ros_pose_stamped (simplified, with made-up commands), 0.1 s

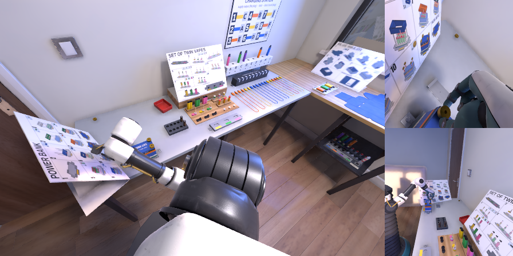R 433 -316 101, 0 -1 -100, 91 -41 0, 6, tips 12 31 124, 17 61 125, 7 45 71, -10 42 63, -22 40 57. Base. Head -69 47. Camera 36 -78 647, 22 -63 -74, -93 -36 3
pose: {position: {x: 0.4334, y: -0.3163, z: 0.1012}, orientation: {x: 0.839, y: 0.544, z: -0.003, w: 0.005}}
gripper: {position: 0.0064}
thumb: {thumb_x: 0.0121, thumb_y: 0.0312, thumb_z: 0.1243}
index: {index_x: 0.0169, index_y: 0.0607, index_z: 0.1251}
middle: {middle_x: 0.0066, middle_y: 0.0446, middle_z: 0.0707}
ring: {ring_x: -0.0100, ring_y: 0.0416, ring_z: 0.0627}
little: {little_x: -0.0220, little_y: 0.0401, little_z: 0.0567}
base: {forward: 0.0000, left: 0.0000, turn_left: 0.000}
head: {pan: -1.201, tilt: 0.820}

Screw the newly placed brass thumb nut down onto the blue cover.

pose: {position: {x: 0.4335, y: -0.3160, z: 0.1013}, orientation: {x: 0.840, y: 0.543, z: -0.002, w: 0.005}}
gripper: {position: 0.0000}
thumb: {thumb_x: 0.0161, thumb_y: 0.0292, thumb_z: 0.1243}
index: {index_x: 0.0149, index_y: 0.0637, index_z: 0.1251}
middle: {middle_x: 0.0066, middle_y: 0.0445, middle_z: 0.0698}
ring: {ring_x: -0.0100, ring_y: 0.0416, ring_z: 0.0628}
little: {little_x: -0.0218, little_y: 0.0401, little_z: 0.0568}
